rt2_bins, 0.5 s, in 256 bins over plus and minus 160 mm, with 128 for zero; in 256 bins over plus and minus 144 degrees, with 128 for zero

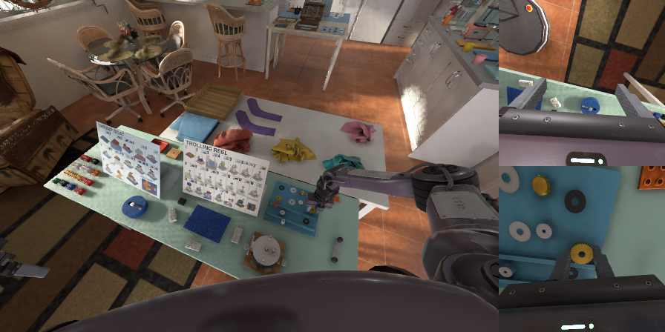R 436 -369 37, 0 0 -100, -30 -96 0, 34. L 278 533 356, 0 0 -100, 34 94 0, 110. Base. Camera 129 -10 850, 60 -9 -79, -15 -99 0

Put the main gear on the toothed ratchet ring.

0 91 189 180 128 128 141 184 128 128 128 128 128 128 0 128 128 128
